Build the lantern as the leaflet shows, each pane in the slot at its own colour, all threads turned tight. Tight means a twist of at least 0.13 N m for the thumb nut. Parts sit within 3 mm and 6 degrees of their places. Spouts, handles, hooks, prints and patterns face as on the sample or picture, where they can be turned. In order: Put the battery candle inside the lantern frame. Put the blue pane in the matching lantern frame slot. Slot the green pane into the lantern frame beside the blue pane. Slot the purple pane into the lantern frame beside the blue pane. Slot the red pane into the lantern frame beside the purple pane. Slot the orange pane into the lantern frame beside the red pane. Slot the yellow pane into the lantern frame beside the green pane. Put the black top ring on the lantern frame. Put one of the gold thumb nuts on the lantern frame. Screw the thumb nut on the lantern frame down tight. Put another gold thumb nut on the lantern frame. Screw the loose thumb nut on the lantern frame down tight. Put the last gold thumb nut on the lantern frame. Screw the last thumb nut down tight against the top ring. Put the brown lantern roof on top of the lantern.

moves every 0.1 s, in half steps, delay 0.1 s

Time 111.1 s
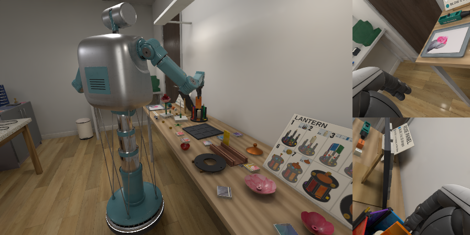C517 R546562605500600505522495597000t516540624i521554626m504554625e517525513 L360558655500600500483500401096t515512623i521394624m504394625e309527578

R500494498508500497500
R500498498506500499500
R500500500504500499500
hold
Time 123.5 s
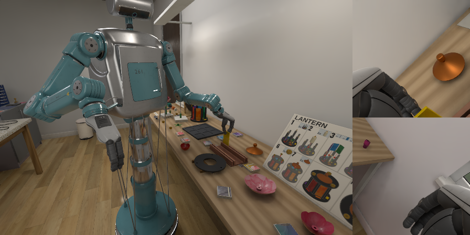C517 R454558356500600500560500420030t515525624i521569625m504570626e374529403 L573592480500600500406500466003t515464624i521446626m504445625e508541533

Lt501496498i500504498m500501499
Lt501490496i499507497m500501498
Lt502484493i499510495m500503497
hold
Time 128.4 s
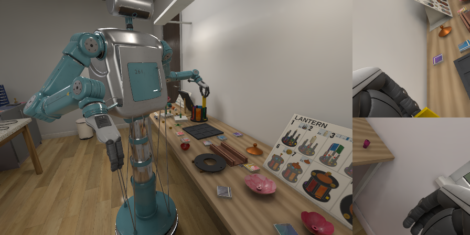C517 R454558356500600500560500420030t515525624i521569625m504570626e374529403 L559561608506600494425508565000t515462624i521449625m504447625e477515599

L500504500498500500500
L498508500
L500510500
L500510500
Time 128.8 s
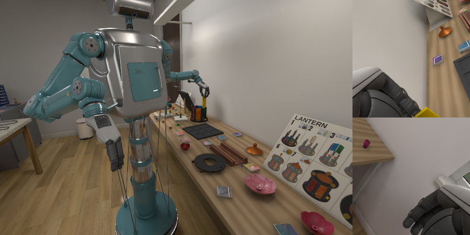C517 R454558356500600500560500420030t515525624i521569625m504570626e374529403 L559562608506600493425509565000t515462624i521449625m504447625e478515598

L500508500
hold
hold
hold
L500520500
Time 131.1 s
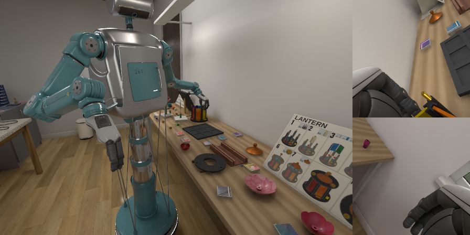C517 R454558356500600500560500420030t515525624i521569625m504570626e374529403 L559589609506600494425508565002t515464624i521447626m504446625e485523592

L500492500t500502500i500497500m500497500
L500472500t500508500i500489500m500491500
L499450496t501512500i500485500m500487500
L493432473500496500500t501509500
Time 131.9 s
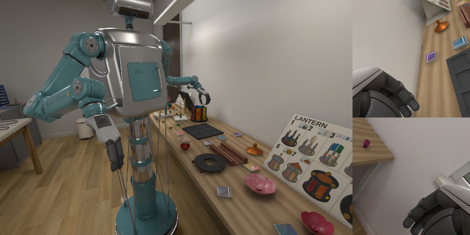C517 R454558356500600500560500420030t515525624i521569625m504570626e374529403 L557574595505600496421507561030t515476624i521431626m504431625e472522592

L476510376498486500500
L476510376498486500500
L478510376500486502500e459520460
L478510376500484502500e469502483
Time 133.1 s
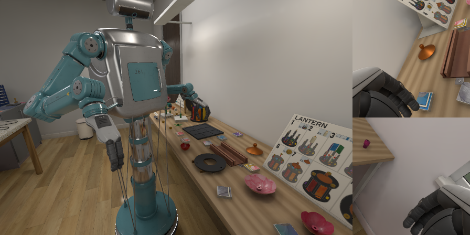C517 R454558356500600500560500420030t515525624i521569625m504570626e374529403 L541580517503600498406504533030t515476624i521431626m504431625e459534574

L476512378500484502500e558536448
L476512376500486502500e567536438
L476512376500486502500e572532431
L474510377500486502500e576528421
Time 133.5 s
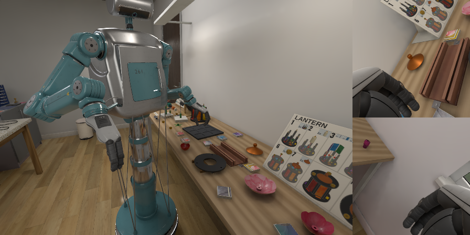C517 R454558356500600500560500420030t515525624i521569625m504570626e374529403 L536583495502600499403502524030t515476624i521431626m504431625e471542562

L474510377500486502500e579520412
L474512377498486502500e577512402
L476512378500486502500e557502391
L476510378500486502500e523496379
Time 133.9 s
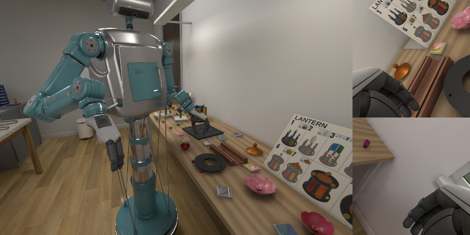C517 R454558356500600500560500420030t515525624i521569625m504570626e374529403 L531585466502600499401502512030t515476624i521431626m504431625e487547544

L476512378500486502500e500488374
L474528389500488502500e510480389
L479542408500490502500e528472408
L491550447e530478446
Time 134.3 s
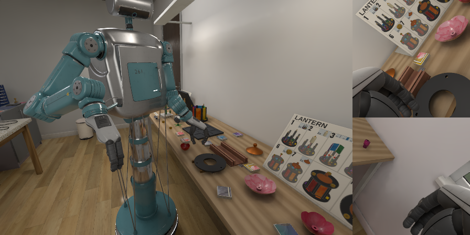C517 R454558356500600500560500420030t515525624i521569625m504570626e374529403 L525590442501600501400501502030t515476624i521431626m504431625e490544518

L499548480498498502500e523488478
L498532500e512496498
Le505500503
hold
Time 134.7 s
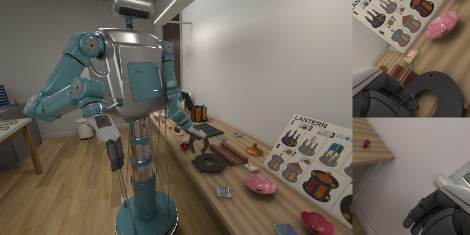C517 R454558356500600500560500420030t515525624i521569625m504570626e374529403 L525598437500600500400500500030t515476624i521431626m504431625e495541510

hold
hold
L502520500t500505500i500495499m500495500e510496496
L504538499t500511500i500489499m500489500e517492491
L504550499t500515500i500485500m500485500e518490489
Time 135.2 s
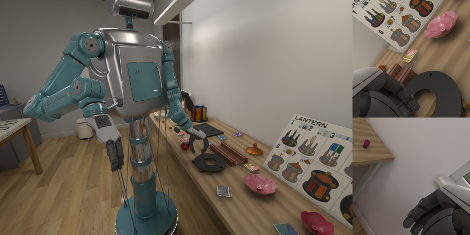C517 R454558356500600500560500420030t515525624i521569625m504570626e374529403 L525599437500600500400500500032t515476624i521430626m504430625e496541510

L504552499e514490486
L502548500e512490484
L500540500e510490484
L502522500e507494491
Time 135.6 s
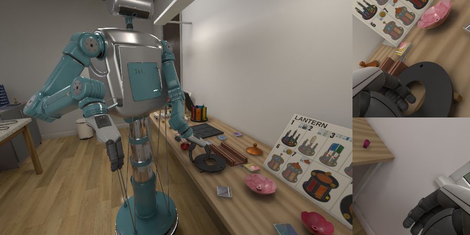C517 R454558356500600500560500420030t515525624i521569625m504570626e374529403 L525610437500600500400500500060t515491624i521415626m504415625e499538507

L500508500e504498497
hold
hold
hold
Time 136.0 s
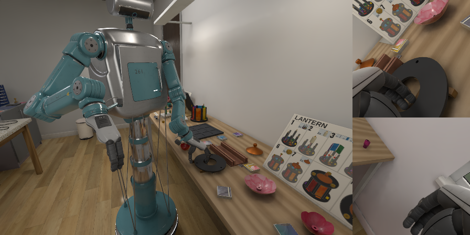C517 R454558356500600500560500420030t515525624i521569625m504570626e374529403 L525613437500600500400500500061t515491624i521415626m504415625e500538506

Lt500493500i500505500m500505500
hold
Lm500505500
Lt500496500i500505500m500505500
Lt500496500i500505500m501500500
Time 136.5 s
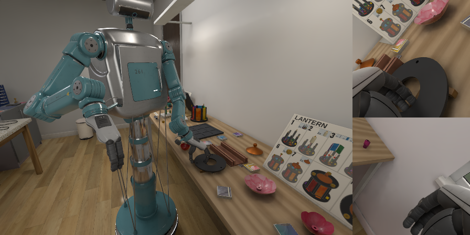C517 R454558356500600500560500420030t515525624i521569625m504570626e374529403 L525612437500600500400500500051t515485624i521420626m504419625e500538506

L500500500i500505500
Lt500501500i500505500m500498500
Lt500492499i500506499m500504500
Lt501482497i500512498m500508499
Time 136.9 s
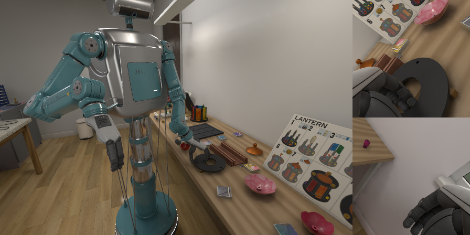C517 R454558356500600500560500420030t515525624i521569625m504570626e374529403 L525612437500600500400500500047t515484625i521424626m504419625e500538506

Lt502473493i500516496m500510498
hold
Lt502473493i500518496m500510498
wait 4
Le517492495
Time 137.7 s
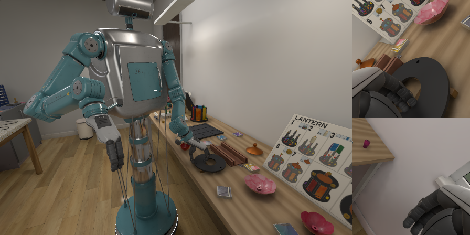C517 R454558356500600500560500420030t515525624i521569625m504570626e374529403 L525613437500600500400500500042t515481624i521426625m505423625e500538506

L500500498e535484490
Le542478487
Le542474485
L500500500500500500500e538472482
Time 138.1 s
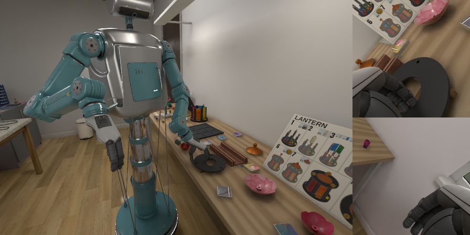C517 R454558356500600500560500420030t515525624i521569625m504570626e374529403 L525613437500600500400500500042t515481624i521426625m505423625e505535504

Le535470480
Le531468477
Le528466475
Le524466472
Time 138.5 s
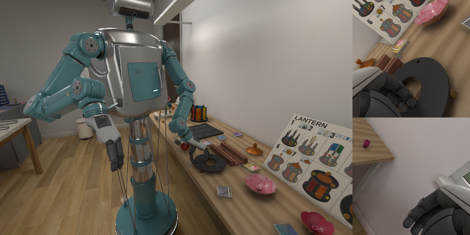C517 R454558356500600500560500420030t515525624i521569625m504570626e374529403 L525613437500600500400500500042t515481624i521426625m505423625e513529500

Le519464470
Le513464469
Le509462468
L500494500e510464472
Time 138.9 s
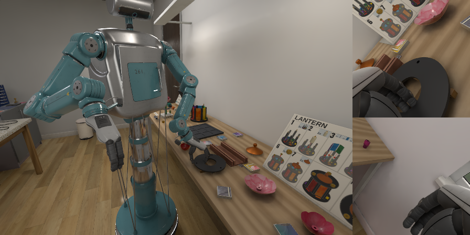C517 R454558356500600500560500420030t515525624i521569625m504570626e374529403 L525613437500600500400500500042t515481624i521426625m505423625e517522494

L500472502e523472492
L501446506e542472511
L502420526500502500500e567470538
L504406552e578466556
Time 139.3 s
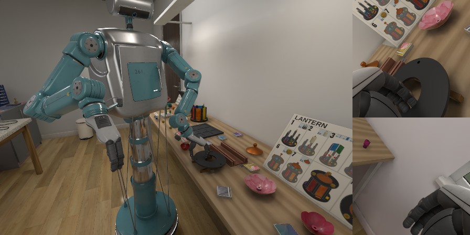C517 R454558356500600500560500420030t515525624i521569625m504570626e374529403 L525605438500600500400500500042t515481624i521425625m505423625e522515492

L507422582500504498500e579468572
L507448606500508498500e570470582
L508470620502508500500e559476590
L508478624502508500500e547478592
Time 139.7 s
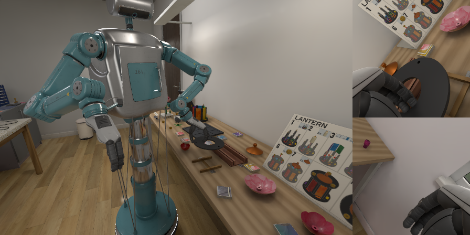C517 R454558356500600500560500420030t515525624i521569625m504570626e374529403 L527591457500600499400500505042t515481624i521425625m505423625e538508506

L507482627502508500500e538480597
L507484627502508500500e529488615
L506484625500508500500e517492629
L507484627500508500500t503474493e503492641
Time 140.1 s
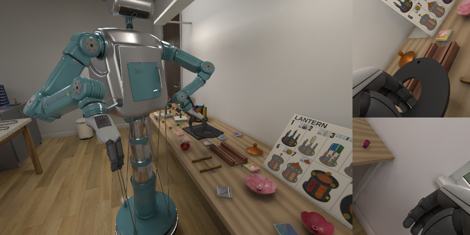C517 R454558356500600500560500420030t515525624i521569625m504570626e374529403 L528587483500600500401500510042t515481624i521425625m505423625e547504528

L506482625502508500500e494480639
L506482625502508498500e487464632
L508482624500508498500e480446627
L508482624500508500500
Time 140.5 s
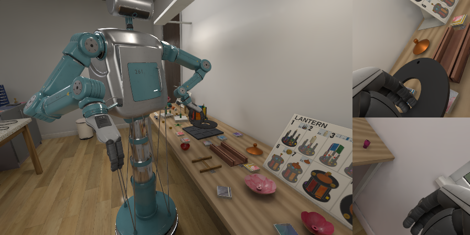C517 R454558356500600500560500420030t515525624i521569625m504570626e374529403 L530584509500600500401500517042t516481624i521425625m505423625e546500557

L508482624500506500500
L507482627502506498500
L507482627502508498500
L506482625500508500500
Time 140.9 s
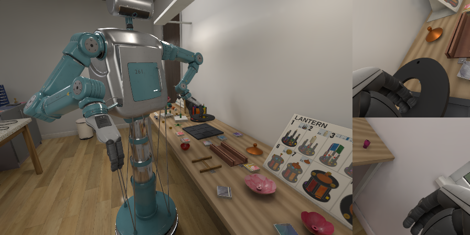C517 R454558356500600500560500420030t515525624i521569625m504570626e374529403 L531580535500600500402500522042t516481624i521425625m505423625e536485584

L509482626500508500500
L509482626500508498500e384420570
L509482626500508498500e390432548
L508480624500506498500e392444536
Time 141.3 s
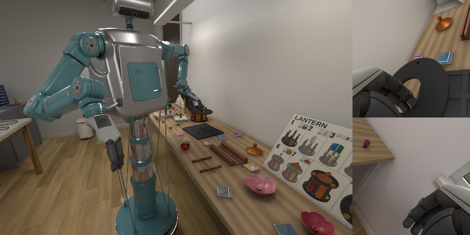C517 R454558356500600500560500420030t515525624i521569625m504570626e374529403 L533577561500600500404500528042t516481624i521425625m505423625e512468604

L508480624500506498500
L509480618500508498500
L506484600502508500500
L503488583e326582502
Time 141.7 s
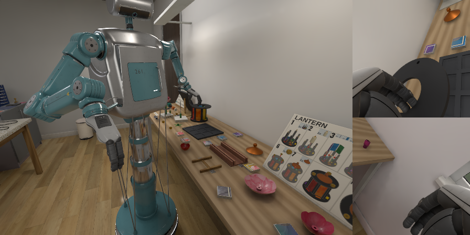C517 R454558356500600500560500420030t515525624i521569625m504570626e374529403 L535573587500600500406501533042t516481624i521425625m505423625e488460611

L499492571502502500500e350598488
Re498500500 L496492576500504500500e419566487
L504486597500508500500e477530496
Re503504504 L510490612500508498500e504526499
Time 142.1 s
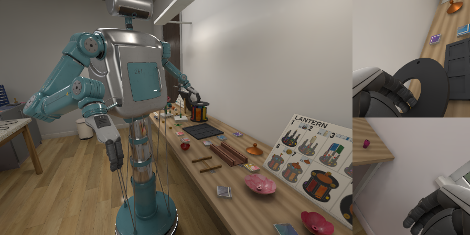C517 R454558356500600500560500420030t515525624i521569625m504570626e374529403 L535572601500600501406499535042t516481624i521425625m505423625e461475610

L508504612500508498500e523540502
L506520586500506498500e529550501
L503534546e520548497
L501536516e512538496
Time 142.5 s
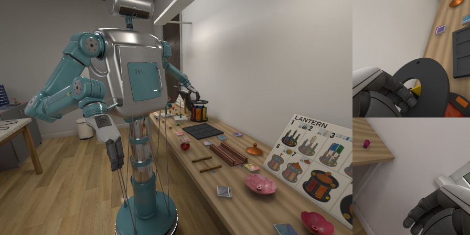C517 R454558356500600500560500420030t515525624i521569625m504570626e375529403 L537573624500600500408501540042t516481624i521425625m505423625e464483610

L500520502
hold
hold
hold
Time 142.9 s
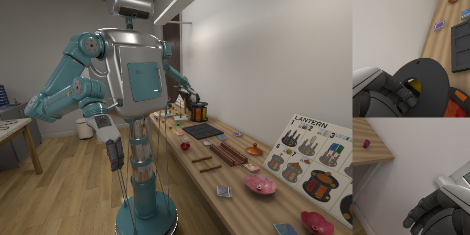C517 R454558356500600500560500420030t515525624i521569625m504570626e375529403 L537577624500600500408500540042t516481624i521425625m505423625e466487609

L500506500499504496500
L500512500499506492500
L500510500
hold
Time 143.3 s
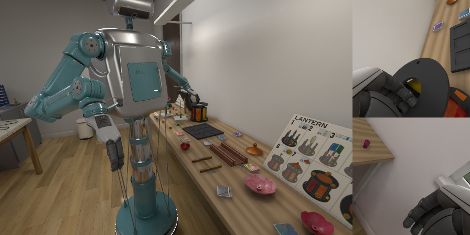C517 R454558356500600500560500420030t515525624i521569625m504570626e375529403 L537579624503600500410503543042t516481624i521425625m505423625e465490608

hold
hold
L500500500
Lt501474494m500510497
L500502500
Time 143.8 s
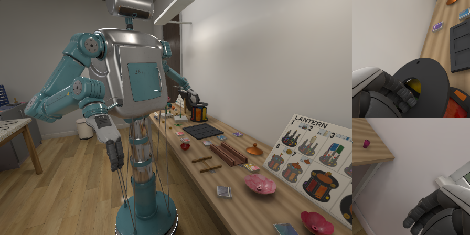C517 R454558356500600500560500420030t515525624i521569625m504570626e375529403 L537580624503600500410503543042t516481624i521425625m505423625e465491608

L500506500
L500508500
L500508500
L500508500
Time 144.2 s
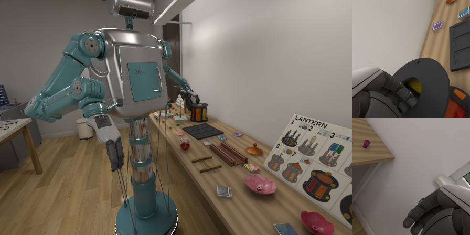C517 R454558356500600500560500420030t515525624i521569625m504570626e375529403 L537581625503600500410503543042t516481624i521426625m505423625e466492608

L500508500
L500508498
L500508498
L500508500
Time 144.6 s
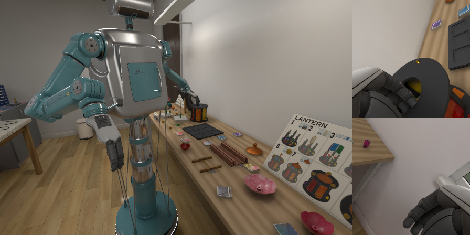C517 R454558356500600500560500420030t515525624i521569625m504570626e375529403 L537583624503600500410503543042t516481624i521426625m505423625e466494608

L500508500
L500506500
hold
L500498500
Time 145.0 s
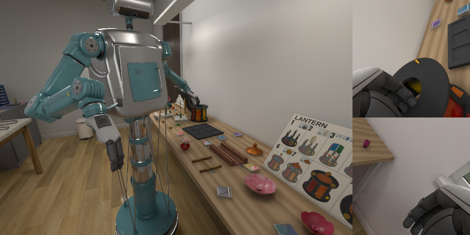C517 R454558356500600500560500420030t515525624i521569625m504570626e375529403 L537584624503600500410503543042t516481624i521425625m505423625e467495607

hold
hold
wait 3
L500502500500500500500t501485497i500510498m500506498
Lt500499500i500501500m500501500
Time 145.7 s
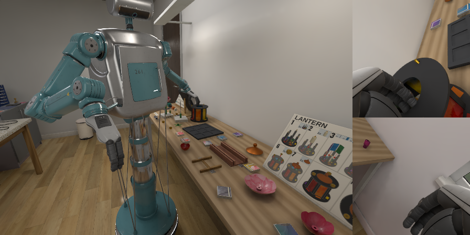C517 R454558356500600500560500420030t515525624i521569625m504570626e375529403 L537584624503600500410503543042t516481624i521426625m505423625e467495607

Lt500501500i500499500m500499500
L498500500t500501500i500498500m500498500
L498498500t500501500i500498500m500498500
L500492500t500502500i500498500m500497500
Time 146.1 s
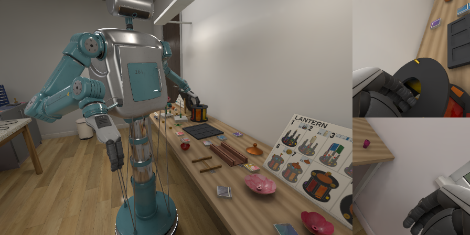C517 R454558356500600500560500420030t515525624i521569625m504570626e375529403 L537584624503600500410503543047t516484625i521423626m505421625e467495607

L500470500t500508500i500492500m500493500
L500444500500500502500i500493500m499494500
L500410500t500505500m499497500
L502384500500500502500m499500500
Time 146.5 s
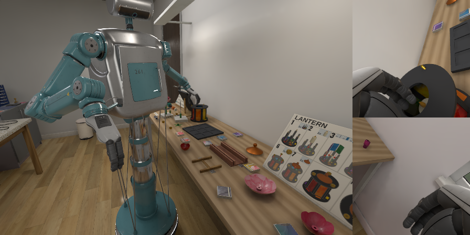C517 R454558356500600500560500420030t515525624i521569625m504570626e375529403 L537576625502600500410502543060t515490625i521416626m505415625e465489609

L500374500498500502500m500501500e495376507
L500378500498500502500
L502404500498500502500
L502434500e505438493
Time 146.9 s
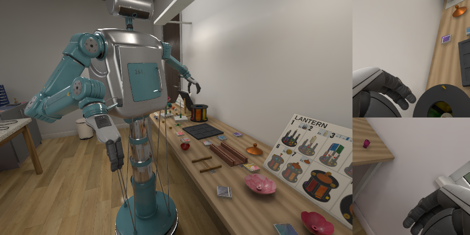C517 R454558356500600500560500420030t515525624i521569625m504570626e375530403 L537551625501600501410500543061t515491625i521416626m504415625e464466610

L500466500e505462495
L500488500500500500500e504488499
hold
hold
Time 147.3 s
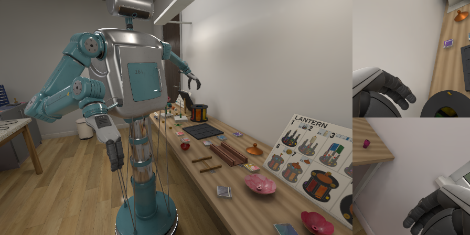C517 R454558356500600500560500420030t515525624i521569625m504570626e375529403 L537544624500600500409500543061t515491625i521416626m504415625e464457609

B499500500
B494503500
B484509499
B473516498
B463522498
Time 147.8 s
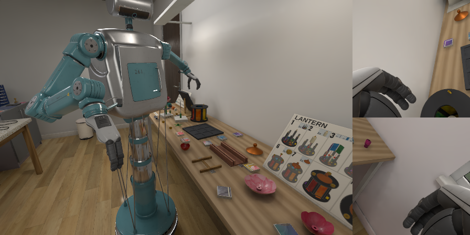C517 R453559358500600501560501420030t515525624i521569625m504570626e373529406 L536544626500600500410500543061t515491625i521416626m504415625e463458612

B455527497
B449530497
B446532497
B446532497
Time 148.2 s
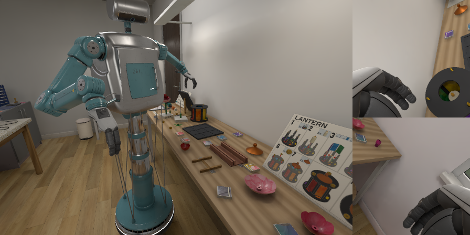C517 R444558379500600500559500419030t515525624i521569625m504570626e365529427 L529544647500600500410500543061t515491625i521416626m504415625e457458632

B449530497
B454527497
B460523497
B469518498
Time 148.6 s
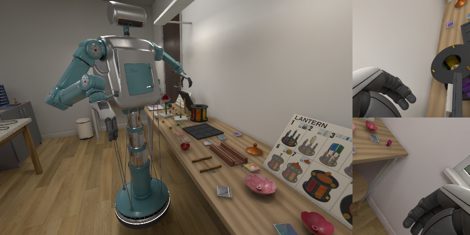C517 R433558404500600500558500419030t515525624i521569625m504570626e355529452 L521545671500600500410500544061t515491625i521416626m504415625e448458657

B480512499
B491506500
hold
hold
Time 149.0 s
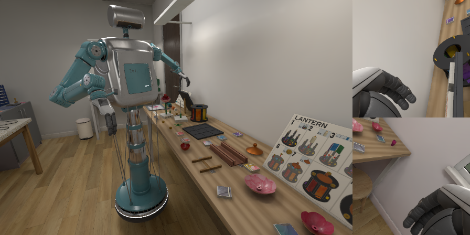C517 R429558415500600500558500418030t515525624i521569625m504570626e351529463 L518545681500600500410500545061t515491625i521416626m504415625e445458667

hold
hold
hold
hold
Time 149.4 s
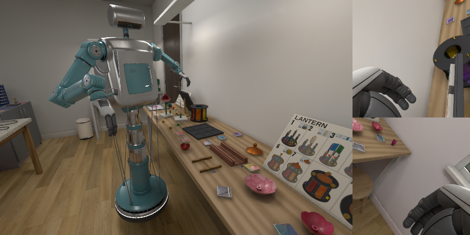C517 R429558414500600500558500418030t515525624i521569625m504570626e351529463 L518545680500600500410500544061t515491625i521416626m504415625e445458667

hold
hold
Lt500503500i499495500m500510497
Lt500511500i497488500m500526485
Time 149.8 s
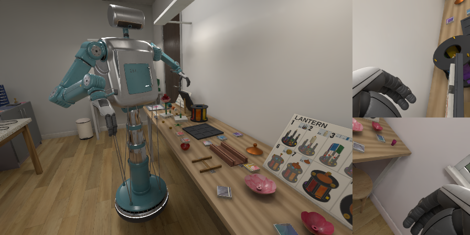C517 R429558414500600500558500418030t515525624i521569625m504570626e351529463 L518545680500600500410500545061t515491625i521416626m504415625e445458667

Lt500517499i495484499m501535467
Lt500517498i495485498m502529457
Lm502515467
Lt500506499i499496499
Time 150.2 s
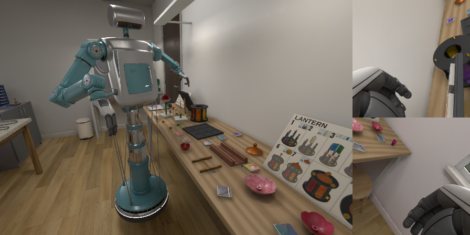C517 R429558414500600500558500418030t515525624i521569625m504570626e351529463 L518545681500600500410500545066t515507624i517399625m505452593e445458667

Lm500501494
Lm500500497
L505500493
L520496474
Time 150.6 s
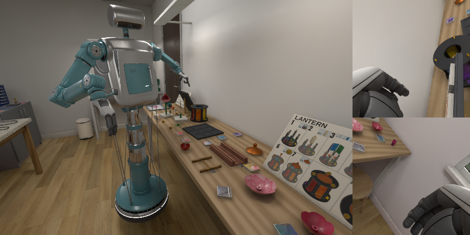C517 R429558414500600500558500418030t515525624i521569625m504570626e351529463 L518545681500600500410500544072t515513623i515394624m506457575e445458667

L539494451
L557490426
L568488408
L573488399
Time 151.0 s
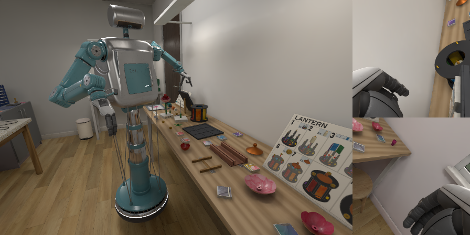C517 R429558414500600500558500418030t515525624i521569625m504570626e351529463 L525543671500600500410500544072t515513623i516395624m506457574e451453667

L570488395
L565488392
L557488387
L546486383
